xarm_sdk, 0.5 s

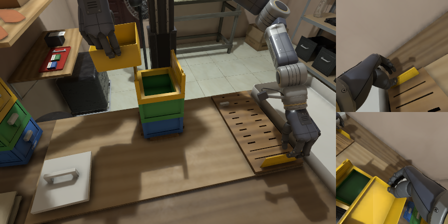R 487 -222 398, -28 6 -96, 96 2 -28, 0, tips 15 41 124, 24 54 125, 6 54 125, -10 42 56, -22 42 51. L 722 271 113, 13 0 -99, -99 -1 -13, 16, tips 15 -31 124, 24 -63 125, 6 -63 126, -10 -40 66, -22 -39 60. Base. Camera 980 -164 627, -70 12 -70, 19 98 -2
right.set_servo_cartesian([487.2, -221.6, 397.8, -163.5, -3.6, 90.0])
right.set_gripper_position(0)
right.move_thumb(15.1, 40.6, 124.5)
right.move_index(23.5, 54.1, 124.9)
right.move_middle(6.0, 53.6, 125.3)
right.move_ring(-9.9, 42.5, 55.8)
right.move_little(-22.1, 42.3, 50.8)
left.set_servo_cartesian([722.5, 270.7, 112.7, -172.8, -0.1, -89.5])
left.set_gripper_position(146)
left.move_thumb(14.6, -31.1, 124.5)
left.move_index(23.8, -62.6, 125.5)
left.move_middle(5.8, -62.5, 125.6)
left.move_ring(-10.1, -40.2, 65.8)
left.move_little(-21.6, -38.7, 59.6)
base.move(0.0, 0.0, 0.0)

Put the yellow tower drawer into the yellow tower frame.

right.set_servo_cartesian([476.8, -113.9, 417.5, -163.1, -5.5, 90.0])
right.move_thumb(17.8, 63.5, 114.5)
right.move_index(21.3, 43.9, 120.8)
right.move_middle(5.3, 42.4, 119.4)
right.move_ring(-10.0, 42.3, 56.0)
right.move_little(-21.7, 42.3, 50.7)
left.set_servo_cartesian([722.3, 270.7, 112.3, -172.8, -0.1, -89.6])
left.set_gripper_position(145)
left.move_thumb(14.6, -31.0, 124.5)
left.move_index(24.5, -61.9, 125.5)
left.move_middle(5.9, -62.2, 125.6)
left.move_ring(-10.1, -40.2, 65.7)
left.move_little(-21.1, -39.2, 59.3)
base.move(0.0, 0.1, 0.0)
